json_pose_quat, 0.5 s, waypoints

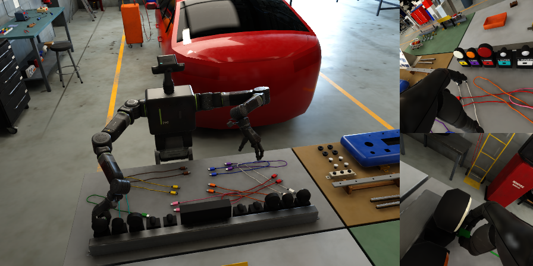R 633 -391 52, 19 -2 -98, -6 -100 1, 12, tips 14 33 124, 23 59 125, 6 60 125, -10 43 56, -22 42 51. L 440 369 216, 8 -11 -99, -77 -64 0, 96, tips 15 12 123, 24 -105 124, 6 -106 125, -10 -40 66, -21 -39 60. Base. Camera 1666 -64 1191, -83 12 -55, 16 99 -3
{"right": {"position": [0.633, -0.391, 0.052], "rotation": [0.006, 0.995, -0.028, 0.095], "gripper": 0.012, "thumb": [0.014, 0.033, 0.124], "index": [0.023, 0.059, 0.125], "middle": [0.006, 0.060, 0.125], "ring": [-0.010, 0.043, 0.056], "little": [-0.022, 0.042, 0.051]}, "left": {"position": [0.440, 0.369, 0.216], "rotation": [0.030, 0.904, -0.422, 0.060], "gripper": 0.096, "thumb": [0.015, 0.012, 0.123], "index": [0.024, -0.105, 0.124], "middle": [0.006, -0.106, 0.125], "ring": [-0.010, -0.040, 0.066], "little": [-0.021, -0.039, 0.060]}, "base": [0.000, 0.000, 0.000]}

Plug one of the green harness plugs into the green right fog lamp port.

{"right": {"position": [0.636, -0.388, 0.052], "rotation": [0.004, 0.998, -0.026, 0.057], "gripper": 0.000, "thumb": [0.019, 0.059, 0.113], "index": [0.021, 0.044, 0.119], "middle": [0.005, 0.050, 0.120], "little": [-0.021, 0.041, 0.051]}, "left": {"index": [0.024, -0.106, 0.124], "little": [-0.021, -0.039, 0.059]}, "base": [0.000, 0.000, -0.001]}
